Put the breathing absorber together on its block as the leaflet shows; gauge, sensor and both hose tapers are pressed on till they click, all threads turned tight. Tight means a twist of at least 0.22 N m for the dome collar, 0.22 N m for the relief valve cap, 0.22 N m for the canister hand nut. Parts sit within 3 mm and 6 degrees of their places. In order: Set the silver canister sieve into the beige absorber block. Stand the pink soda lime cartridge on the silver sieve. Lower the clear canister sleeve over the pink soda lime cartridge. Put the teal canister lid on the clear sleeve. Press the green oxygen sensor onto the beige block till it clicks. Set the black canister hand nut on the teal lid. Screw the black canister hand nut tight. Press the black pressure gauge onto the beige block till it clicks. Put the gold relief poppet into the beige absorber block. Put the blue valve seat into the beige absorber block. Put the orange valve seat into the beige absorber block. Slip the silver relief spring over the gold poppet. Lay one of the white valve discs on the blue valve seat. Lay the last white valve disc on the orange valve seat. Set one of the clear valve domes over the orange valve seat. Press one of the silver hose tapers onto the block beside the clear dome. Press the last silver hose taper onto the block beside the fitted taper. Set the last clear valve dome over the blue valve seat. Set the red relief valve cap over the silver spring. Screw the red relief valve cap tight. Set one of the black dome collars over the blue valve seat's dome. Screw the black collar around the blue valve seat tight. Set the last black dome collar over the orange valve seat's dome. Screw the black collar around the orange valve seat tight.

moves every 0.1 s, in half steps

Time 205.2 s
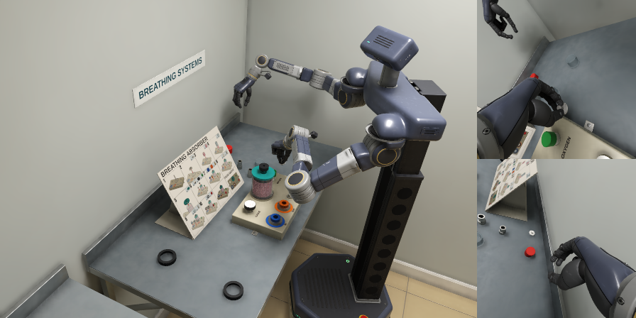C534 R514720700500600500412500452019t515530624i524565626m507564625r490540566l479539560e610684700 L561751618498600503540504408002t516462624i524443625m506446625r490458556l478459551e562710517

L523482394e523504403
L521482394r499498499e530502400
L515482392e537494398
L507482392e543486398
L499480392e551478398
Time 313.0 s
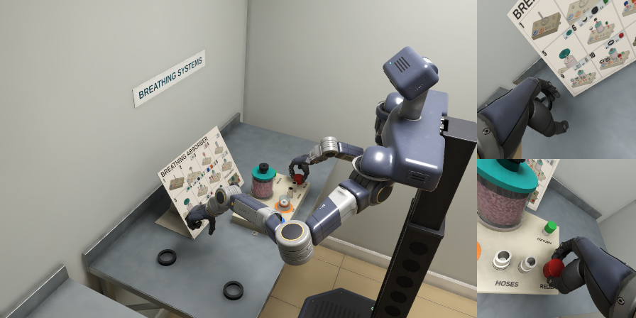C534 R576759597500600500430500571035t514521624i524570625m507573625r490543556l478542551e665740596 L475752507500600500589500455053t515488624i523420625m506419626r490460566l479461560e544690431

hold
Rt505530489m498479492
R506500502500500500500
hold
hold
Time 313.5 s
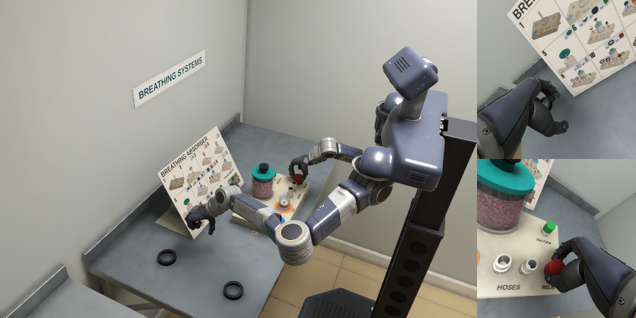C534 R576759597499600499434500575032t520524624i523569625m506573625r490543556l478542551e664741595 L475752507500600500589500455053t515488624i523420625m506419626r490460566l479461560e544689431

hold
Rt503530489i498486496
Rt502517495i499492498m499488496
Rt500502500i500499500m500499500
Rt501499500i500501500m500501500
Rt501498500i500503500m500502500
Rt501497500i499503500m500503500
R504500501t499492500i499507500m500506500r500499502l500499501
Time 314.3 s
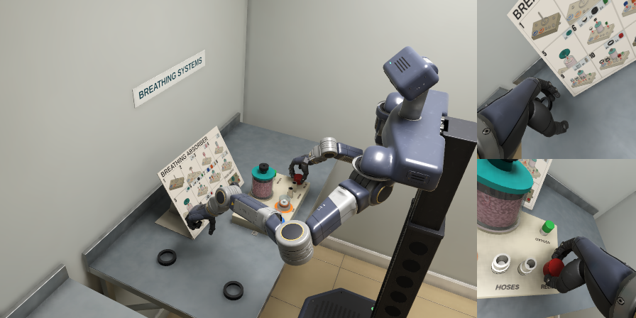C534 R576759597499600500435500576039t521521624i524573625m506577626r490543556l478542551e664741595 L475752507500600500589500455053t515488624i523420625m506419626r490460566l479461560e544690431

Rt496492500i500508500r500498504l501498503
Rt496495500m500501499r500497505l501498506
Rt496499500i501502500r500499506
hold
Ri500499500r500501503l500500502
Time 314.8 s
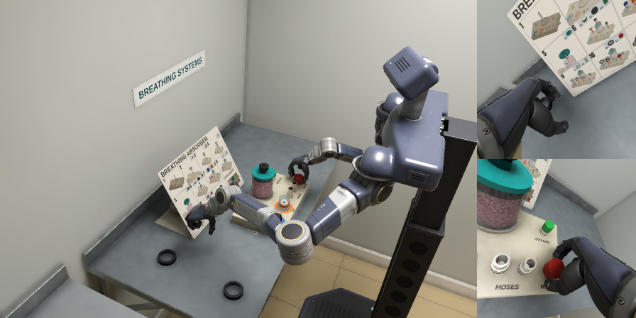C534 R576759597500600500435500576051t516514624i524580625m506580625r490541563l479539557e664741595 L475752507500600500589500455053t515488624i523420625m506419626r490460566l479461560e544690431

Rr500500502l500500502
hold
Rr500499502
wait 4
R502498501500502500500
R501498502500504500500
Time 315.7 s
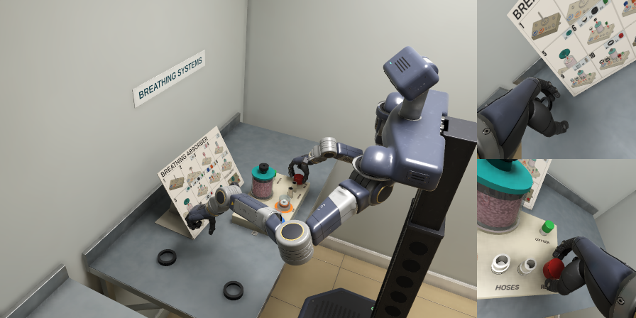C534 R576759597500600500435500576050t516514624i524579625m506580625r491540566l479539559e663741594 L475752507500600500589500455053t515488624i523420625m506419626r490460566l479461560e544690431

hold
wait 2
Lt500502501i500496501m500499500
Lt500509501i499489501m500493500r500503510l500500502
Lt500517500i498484501m499484501r499494535l501501522
Lt500521498i498480498m498479500r496459554l497480545
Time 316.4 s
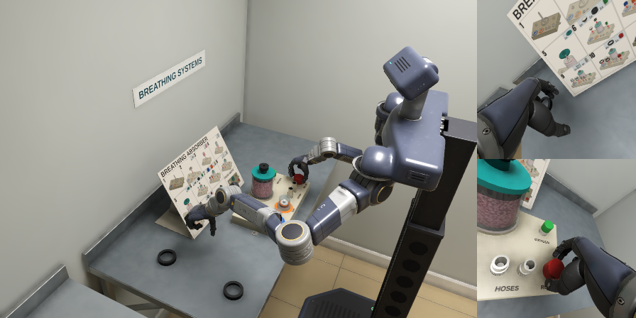C534 R576759597500600500436500577050t516514624i524579625m506580625r491540566l479539559e663741594 L475752507500600500589500455071t515496625i523409627m506412626r490463580l480463566e544690431

Lt500516498m498482499r498435543l493444542
Li499492498r498442519l491436519
Lr500473501l496460499
Lr500489498l500485495
Ll501494497
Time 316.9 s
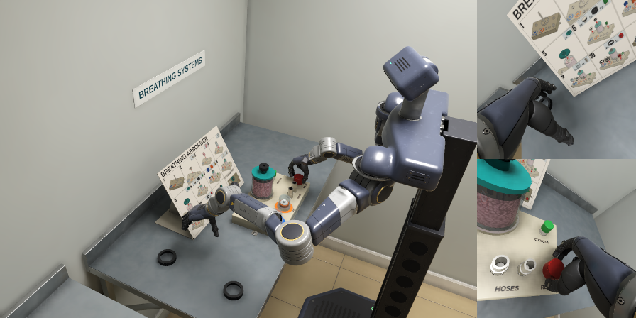C534 R576759597500600500436500577050t516514624i524579625m506580625r491540566l479539559e663741594 L475752507500600500589500455096t515512623i521394624m504394625r488396622l472400604e544690431

R504498499 Lt500492501i500503501m500503500r500501499l500504502
R506482502 L491504496500496500500t500491501i500512501m500512500r500511500l500506503
R506466508500496500500 L475512492500492500500t500492501m500512500r500512500
R512464532500476500500 L456524485500486500500t500494500i500505500m500505500r500505500l500501500
R519470561500452500500 L440532478500480500500t500498500r500503500l500501501
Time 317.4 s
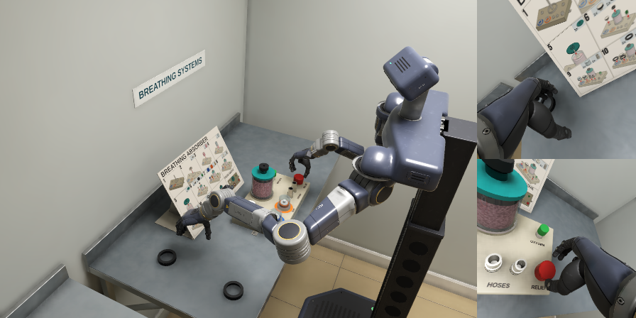C534 R578753602500600500427500568050t515514624i524579625m507580625r491540566l479539559e663741595 L468756504501600500593499462082t515501624i521405625m504405625r488405622l472405607e543691434

R528484582501434498500 L424540474499474502500t500493501i500503501m500502500
R531498587500426500500 L414544472499472502500t500499500i500503500e472516559
R526502575499438502500 L419542471499472502500t500493500m500501500e473512563
R517502554499458502500 L428536473499476502500t500487500i500505500m500502500
R509502527499478502500 L447528480499482502500t500502500i500500499m500501500
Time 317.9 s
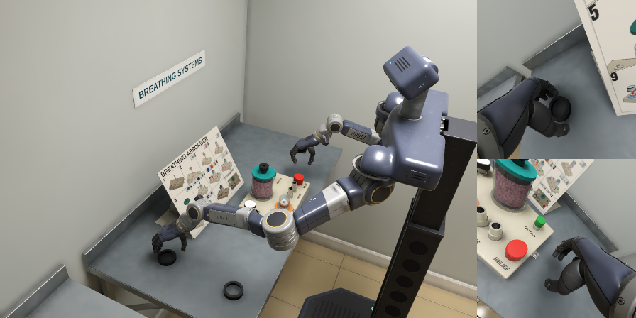C534 R584752621501600500403501522050t515514624i524579625m507580625r491540566l479539559e682726610 L447767497501600500599499485068t515491625i521410626m504407625r488407622l472405607e536696449

R504500507499492502500 L467518485499488502500i500499500
L486506492499494502500
L497500497
hold
hold
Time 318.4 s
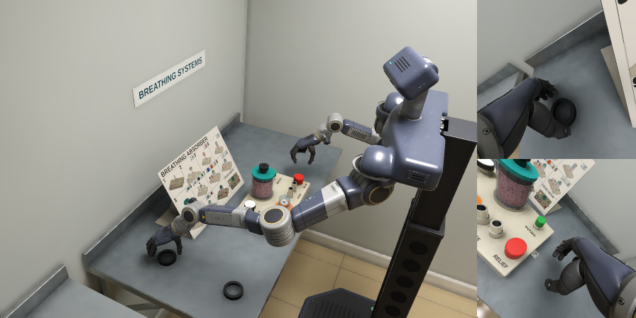C534 R584752621500600500402500521050t515514624i524579625m507580625r491540566l479539559e683725610 L444769496500600500599500489077t515499625i521407626m504407625r488407622l472405607e535697454

L502510499
L502522499t500497500i500504500m500504500r500504500l500509502
L502526499t500496500m500505500l500510502
L502522501i500504500m500505500r500504500l500509501
L502512501t500496500i500504500m500505500r500505500l500506500
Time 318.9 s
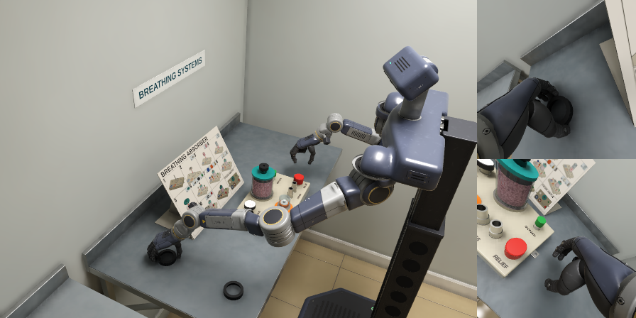C534 R584752621500600500402500521050t515514624i524579625m507580625r491540566l479539559e683725610 L444775496500600500599500489069t515496625i521411626m504412625r488411622l472416609e535699456

Lt500496500i500504500m500505500l500506500
Lt500496500i500504500m500505500r500505500l500506500
Lt500501500i500504500m499500500r500505500l500506500
Li500505500m500499500r500505500l500506500
L502498499i500505500r500505500l501506500
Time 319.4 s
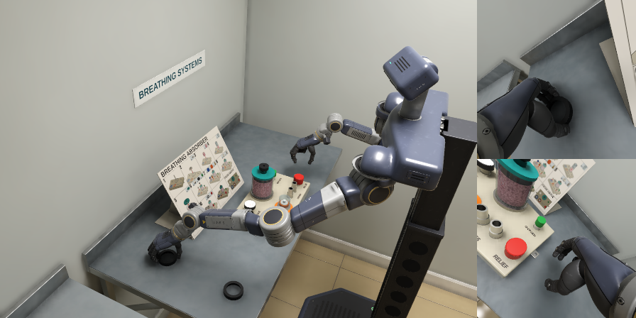C534 R584752621500600500402500521050t515514624i524579625m507580625r491540566l479539559e683725610 L444775496500600500599500489064t515495625i521418626m504414625r488419622l472426609e536700456

Lt500499500i501500500m500501500r500503500l500497500
Lt500490500i500502500m500503500l500492500
L504496499t501482499i500506499m500505499
L508486502t501478498i499510499m500505499
L513472505t501481498i499511499m500506499r500503499
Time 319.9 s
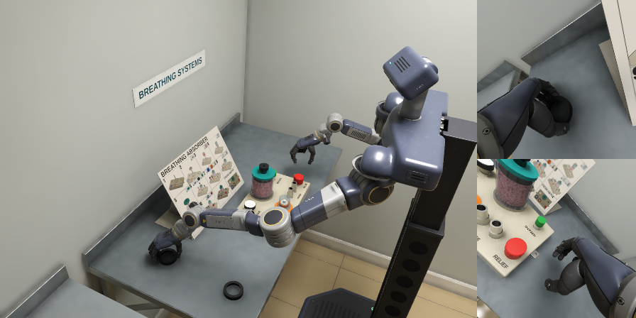C534 R584752621500600500402500521050t515514624i524579625m507580625r491540566l479539559e683725610 L444774496500600500599500489060t516492625i521417625m504415625r488420622l472419609e536699455

L537464516500498500500t500479498i499514499m500509499r500504499l500503500e503478464
L564462525500496500500e509476451
L583466530500496500500e513482450
L594468535500496500500m501508499
L599470540501496498500
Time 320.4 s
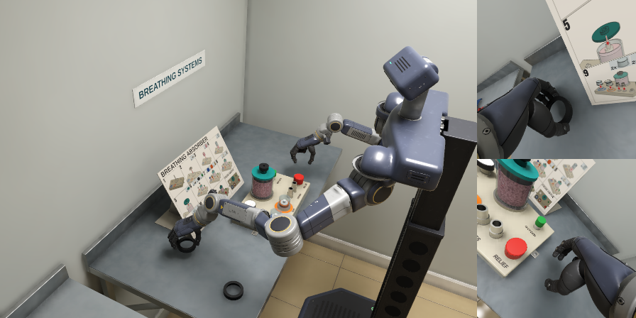C534 R584752621500600500402500521050t515514624i524579625m507580625r491540566l479539559e683725610 L464764504500600500600500492060t516492625i521418626m504416625r487422621l472422609e539695443

L599472542501494498500
L599474540e505496487
L599474540501496498500e502496494
L599474540501496498500e499500502
L599474540501496498500e495502513
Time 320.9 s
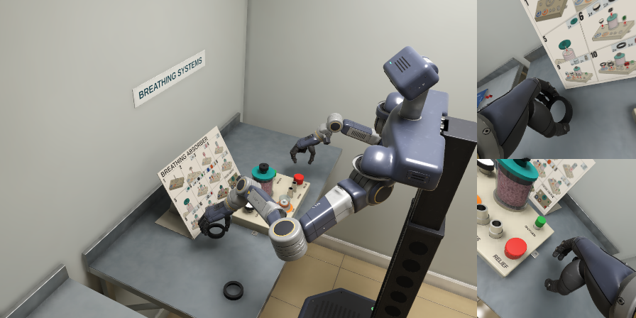C534 R584752621500600500402500521050t515514624i524579625m507580625r491540566l479539559e683725610 L490757515500600500600500497060t516492625i521418626m504416625r487422621l472422609e541694439

L599474540498496499500
L599474540498494499500
L599474540e486510538
L599474540501496498500e483506543
L599474540501496498500e482510555
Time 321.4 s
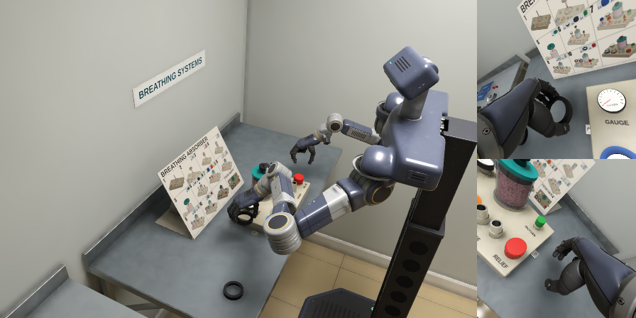C534 R584752621500600500402500521050t515514624i524579625m507580625r491540566l479539559e683725610 L514751524500600500600500501060t516492625i521418626m504416625r487422621l472422609e538696446

L599474540501496498500e482512563
L599478540501496498500
L597484540498496499500
L588498535498496499500t499478498e491516584
L574512527501496498500e491496574
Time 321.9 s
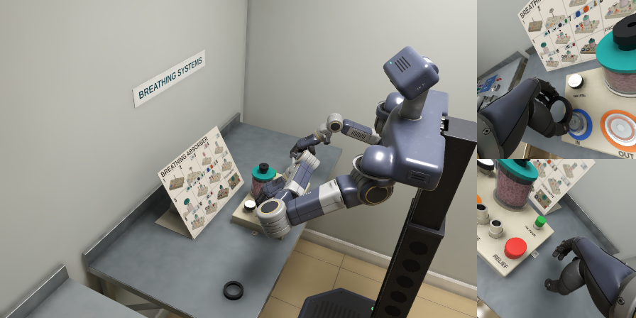C534 R584752621500600500402500521050t515514624i524579625m507580625r491540566l479539559e683725610 L539746535500600500600500505060t516492625i521418626m504416625r487422621l472422609e534701466

L544524515e490480547
L517528505e492478523
L502520499500500500500e496488507
hold
hold
L502498499
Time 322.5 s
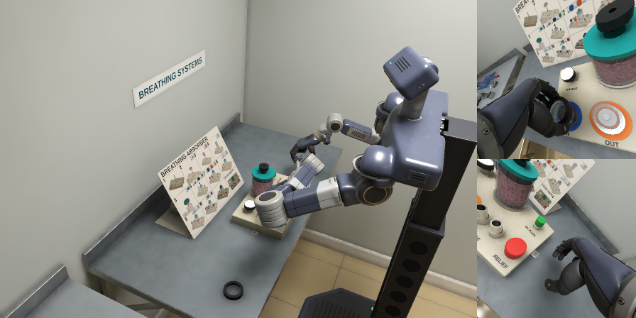C534 R584752621500600500402500521050t515514624i524579625m507580625r491540566l479539559e683725610 L545751538500600500600500506060t515492625i521419626m504416625r487422621l472422609e532697473

hold
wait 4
L499498496
hold
hold
hold
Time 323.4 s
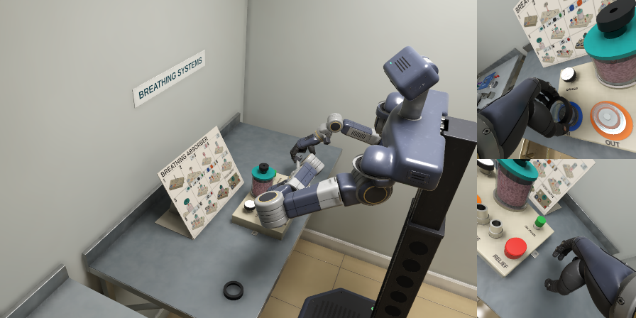C534 R584752621500600500402500521050t515514624i524579625m507580625r491540566l479539559e683725610 L545751537500600500600500506060t515492625i521419626m504416625r487422621l472422609e532697472

L502502499
L504504499
L502504499
L501504498
L501506498
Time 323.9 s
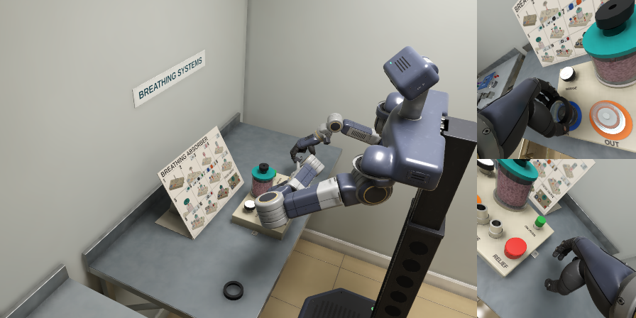C534 R584752621500600500402500521050t515514624i524579625m507580625r491540566l479539559e683725610 L545752537500600500600500506060t515492625i521419626m504416625r487422621l472422609e533698472

L502508499
L502508499
L503508497
hold
L501500498
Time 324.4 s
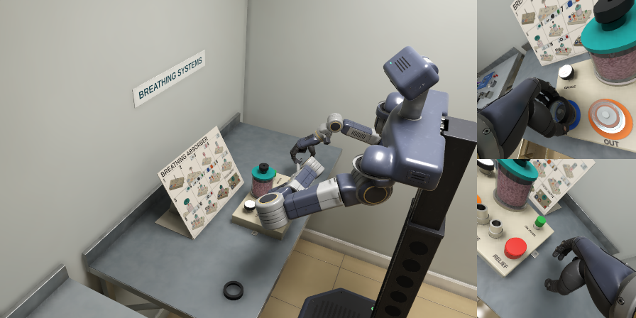C534 R584752621500600500402500521050t515514624i524579625m507580625r491540566l479539559e683725610 L545754537500600500600500506060t515492625i521419626m504416625r487422621l472422609e533699472

hold
hold
L502510499
L502520499
L501524498
L501524498
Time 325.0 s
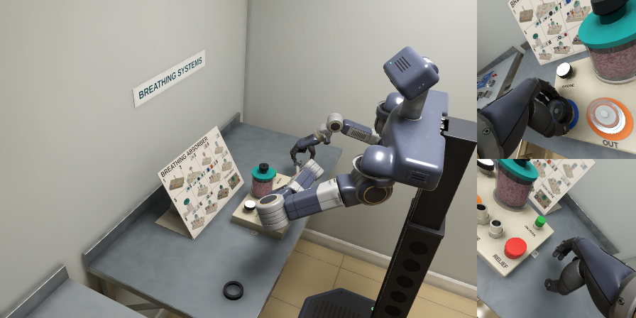C534 R584752621500600500402500521050t515514624i524579625m507580625r491540566l479539559e683725610 L545758537500600500600500506060t515492625i521419626m504416625r487422621l472422609e534700472

L502518499e501502504
L501512498
L500508500
L502506499
hold
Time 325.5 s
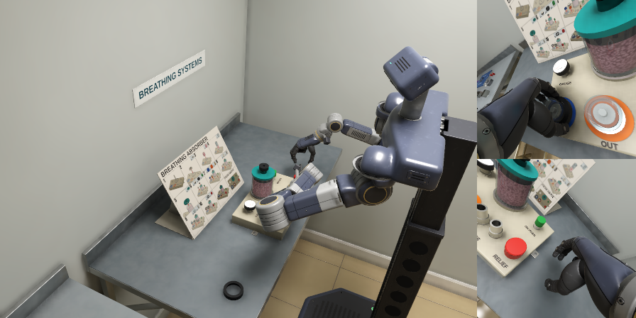C534 R584752621500600500402500521050t515514624i524579625m507580625r491540566l479539559e683725610 L545762537500600500600500506060t514492625i521419626m504416625r487422621l472422609e534701472

hold
L502500499500532500500
L504500501500566500500e484446450
L506500500500588500500
L507500498500602500500t502478498i500511499m500507499r501502500e490408421
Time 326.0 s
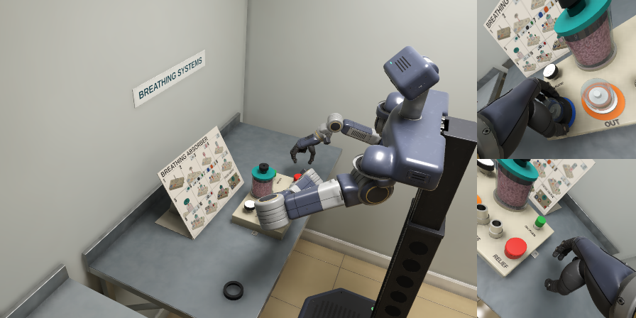C534 R584752621500600500402500521050t515514624i524579625m507580625r491540566l479539559e683725610 L546762538500600500597500474060t514493625i521419626m504417625r487422621l472422609e532692463

L507500496501606498500
L507500496501606498500
L505500495502602499500
L506500493502600499500e502374525
L504502493501600498500
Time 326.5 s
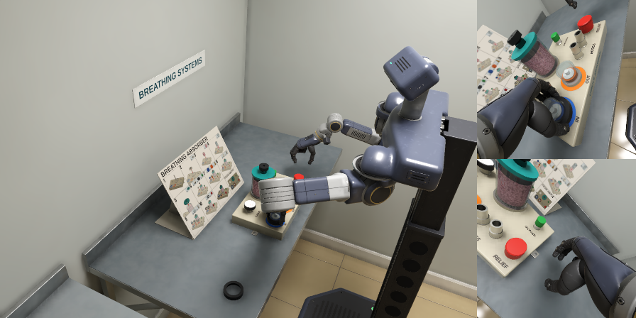C534 R584752621500600500402500521050t515514624i524579625m507580625r491540566l479539559e683725610 L547762537500600500533500406060t516492625i521419626m503417625r488422621l472422609e532662454

L503500495500598500500
L501498496502594499500e507438586
L501498496501588498500e501484558
L502500494498584499500e496508540
L500500494500590500500e489530526
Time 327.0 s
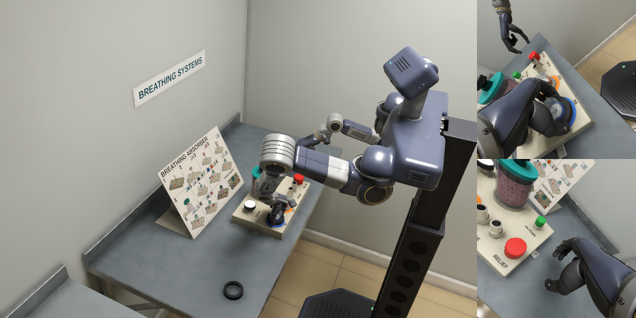C534 R584752621500600500402500521050t515514624i524579625m507580625r491540566l479539559e683725610 L547762535500600500441500419060t517492625i521419626m503417625r488422621l472422609e532647473

L500500494501602498500e483556518
L497500495501608498500t498478497i499512498e482574522
L497500495500608500500t498481498i499510499m501506499r500502500e485582525
L495500497500598500500t499492500i500504500m500502500r500501500e491580529
L494500498500582500500t501501500i501500500m500499500r500499500
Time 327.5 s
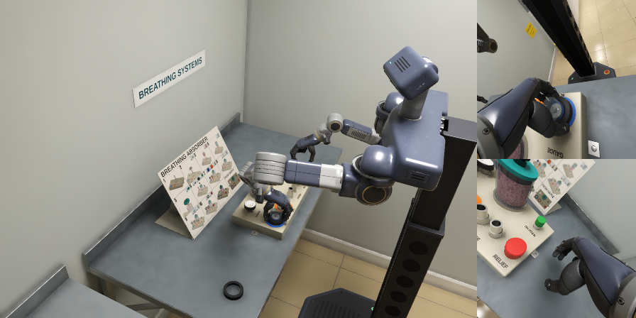C534 R584752621500600500402500521050t515514624i524579625m507580625r491540566l479539559e683725610 L546762534501600500400501502060t516492624i521418626m504416625r488422622l472422609e528665478

L498500499500552500500t501502500i500499500m500499500r500498500l500498500
Lt501504500i500498500m500498500r500497500l500496500
L501500498t500504500i500497500m500497500r500496500l500495500
L501498496500500500500t499504500i500493500m500495500r500490500l500489499
Lt499501500r500491500l500489499
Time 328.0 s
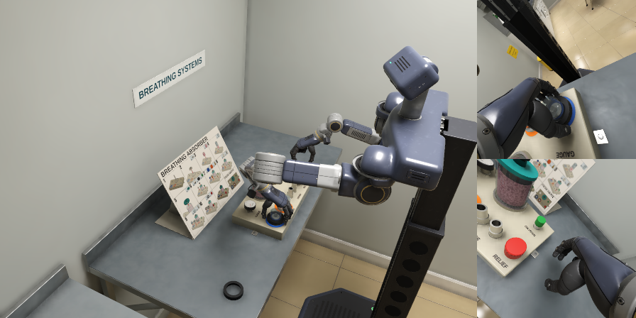C534 R584752621500600500402500521050t515514624i524579625m507580625r491540566l479539559e683725610 L545762534501600500403501525070t517497624i521413626m503412626r488416622l472415609e529667484

L502498499499498502500t499500500
L502498501499474502500t499499500i500499500m501499500l501498500
L504496499502446501500
L505494497502422501500
L505492497502406501500
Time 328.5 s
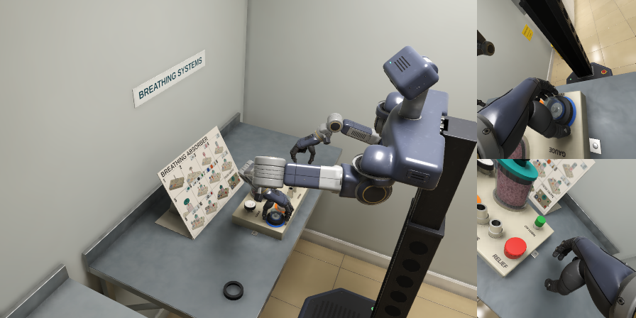C534 R584752621500600500402500521050t515514624i524579625m507580625r491540566l479539559e683725610 L546761534499600500401499489073t515497624i521409626m504409625r488409622l473408608e528665474

L506492500500398500500
L506492502500396500500
L506494502502398501500
L505498503502398501500
L505500505502398499500
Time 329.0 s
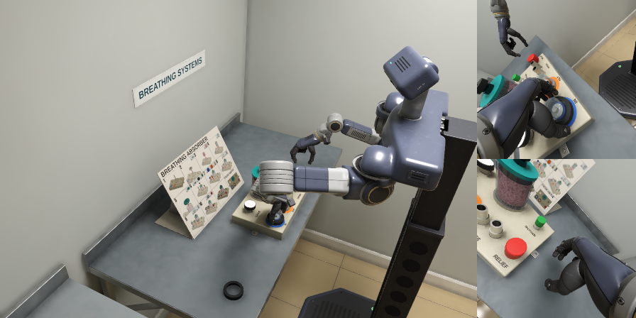C534 R584752621500600500402500521050t515514624i524579625m507580625r491540566l479539559e683725610 L547760535500600499452499412073t515497624i521409626m504409626r488409622l473408608e532656458

L505498505502398499500
L502498507502404501500
L498498508501410502500e503468575
L496498507501410502500e495508552
L495500503499406502500e481554516
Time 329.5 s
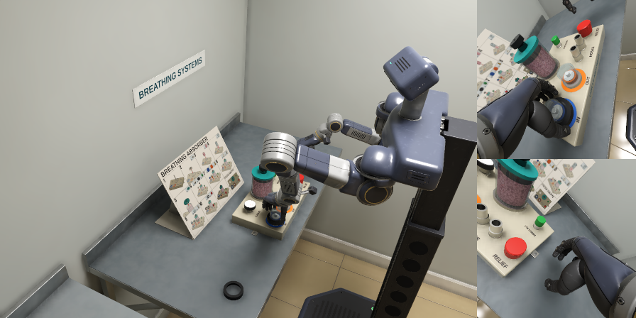C534 R584752621500600500402500521050t515514624i524579625m507580625r491540566l479539559e683725610 L547760537500600501539501408073t515497624i521409626m504409625r488409622l473408608e533646472

L496500501499402502500e471604491
L497500497498398499500e476626498
L496502499498396499500
L495506503500398500500e498600557
L497508505499404502500t500495500i500504500m500505500r500505500l500507501e504580563
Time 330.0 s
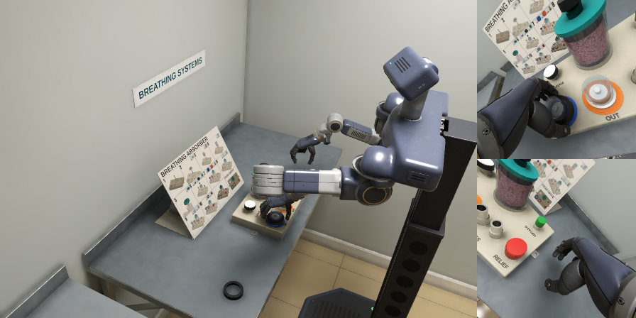C534 R584752621500600500402500521050t515514624i524579625m507580625r491540566l479539559e683725610 L546761537500600500598500478073t515497624i521409626m504409625r488409622l473408608e528674477

L497508503499416502500e511568554
L498506499499438502500m500505500r500505500l500506501e509546535
L499504498500470500500t500496500i500504500m499500500r500505500l500505500
L501502498502506501500t500496500m500499500r500505500
L502500499502540501500t500501500i500504500r500505500l500504500
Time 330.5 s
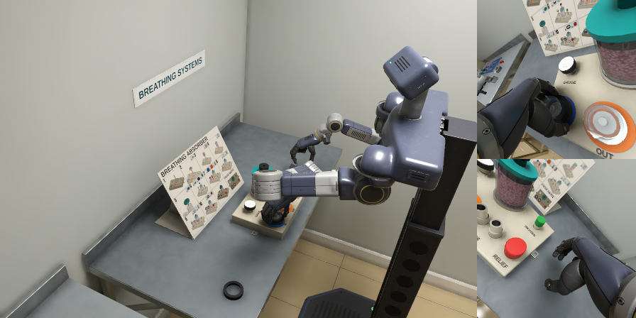C534 R584752621500600500402500521050t515514624i524579625m507580625r491540566l479539559e683725610 L546762537500600500598500520063t515492624i521414626m504412626r488417622l473418609e530684484

L502500499500570500500t500497500i500501500m500502500r500501500l500498500e491452465
L504500499500590500500t499489500i500505500m500504500
L505498497500600500500t500480498i500508499m500506499e497426439
L505498495500602500500t500479498i500509499
L503498495500602500500t500479497i500510499m500507499r500502500l500501500e509446409
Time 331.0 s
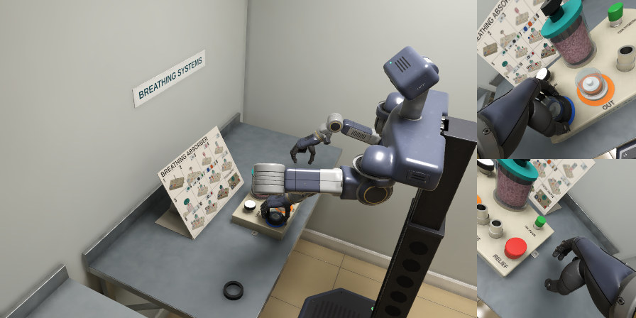C534 R584752621500600500402500521050t515514624i524579625m507580625r491540566l479539559e683725610 L547762537500600500582500443060t516490625i521416625m504413625r488418622l473417609e528667471

L503498495502604501500t500479497i499511499m500508499r500503500l500502500e515456409
L502498494502604501500
L502498494502604501500
L501498496502604501500
L499498496500604500500
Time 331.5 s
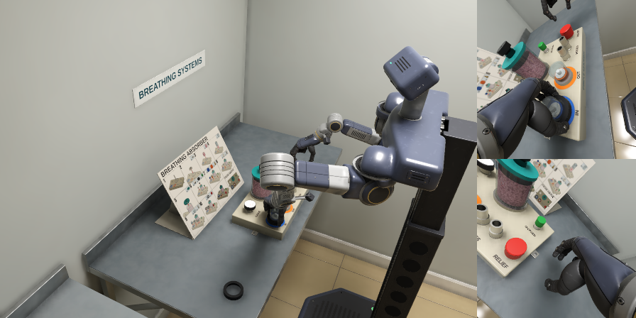C534 R584752621500600500402500521050t515514624i524579625m507580625r491540566l479539559e683725610 L547762536499600500499500400060t516490624i521416625m503414625r487419622l473419609e532652461

L499498496500602500500e500480541
L499496498500602500500t498479497r500503500e492514529
L499496498501604498500e486546515
L499498498501604498500e483570510
L499498498500602500500e484578521
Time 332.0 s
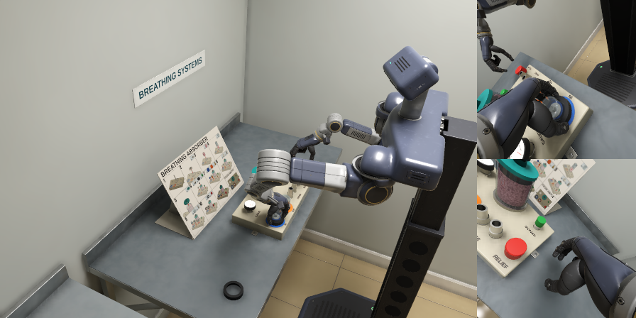C534 R583752621500600500402500521050t515514624i524579625m507580625r491540566l479539559e683725610 L547762534500600500417500444060t515490624i521416625m503414625r487420622l473419609e530658468

L496498499499602502500
L496498501500596500500t499488499i500506500m501504500r501502500
L498498501500584500500t501499500i500501500m500501500r500501500
L499498502500562500500t501501500i500499500m500499500r500499500l500498500
L502498501500530500500t500502500i500497500m500497500r500497500l500497500
